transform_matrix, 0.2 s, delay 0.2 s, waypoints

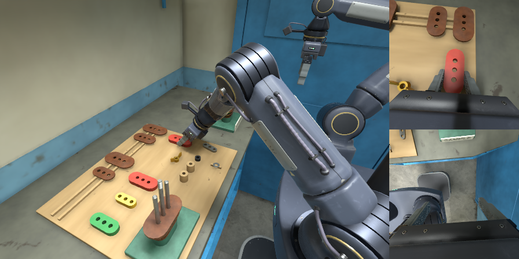R 199 -321 288, 0 0 -100, 0 -100 0, 110. L 567 -90 30, 59 -1 -81, -1 -100 0, 43. Base. Camera 250 502 534, 34 -76 -56, -91 -42 2
right matrix: 1.000 -0.001 -0.002 0.199 -0.001 -1.000 0.001 -0.321 -0.002 -0.001 -1.000 0.288; gripper: 0.110
left matrix: 0.809 -0.010 0.587 0.567 -0.007 -1.000 -0.008 -0.090 0.587 0.002 -0.809 0.030; gripper: 0.043
base: 0.000 0.000 0.000

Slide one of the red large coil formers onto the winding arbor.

right matrix: 1.000 -0.001 -0.001 0.199 -0.001 -1.000 0.000 -0.320 -0.001 0.000 -1.000 0.288
left matrix: 0.807 0.096 0.582 0.562 0.078 -0.995 0.056 -0.081 0.585 0.000 -0.811 0.060; gripper: 0.033
